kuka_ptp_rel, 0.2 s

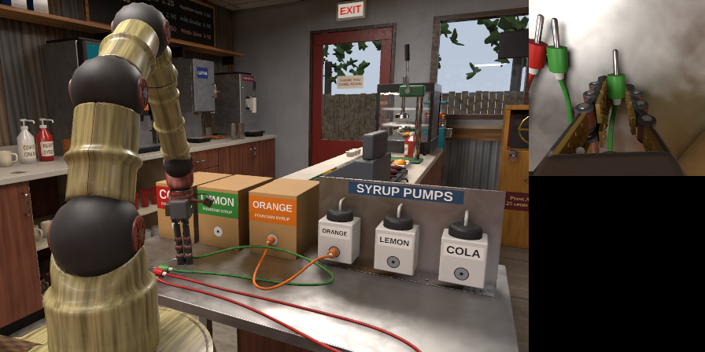R joints -18 22 24 98 -3 36 -86, 562 163 823, 1 -3 -100, 96 28 0, 19. Torso joints 147. Base. Camera -417 -403 1264, 94 31 -18, 31 -95 -1

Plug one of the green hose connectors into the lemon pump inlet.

PTP_REL {A1 0.60, A2 -2.85, A3 -1.29, A4 0.94, A5 0.35, A6 3.45, A7 1.46}
GRIP(0.1)
